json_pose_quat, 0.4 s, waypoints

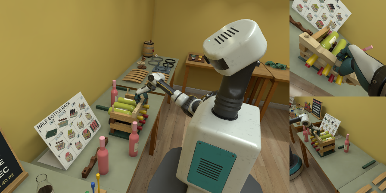R 510 -536 218, -2 0 -100, 95 31 -1, 18, tips 15 29 124, 21 63 125, 4 62 125, -12 60 122, -28 60 109. Base. Camera 3 480 902, 37 -79 -48, -88 -46 7
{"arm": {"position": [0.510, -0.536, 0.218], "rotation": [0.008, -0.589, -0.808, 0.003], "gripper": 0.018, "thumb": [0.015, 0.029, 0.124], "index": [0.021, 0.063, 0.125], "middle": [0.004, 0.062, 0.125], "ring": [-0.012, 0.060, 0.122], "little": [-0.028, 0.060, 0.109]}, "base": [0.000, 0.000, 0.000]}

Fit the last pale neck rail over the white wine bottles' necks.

{"arm": {"rotation": [0.008, -0.591, -0.807, 0.007], "gripper": 0.023, "thumb": [0.015, 0.025, 0.124], "index": [0.021, 0.067, 0.125], "middle": [0.004, 0.065, 0.125], "ring": [-0.013, 0.064, 0.122], "little": [-0.028, 0.063, 0.109]}}
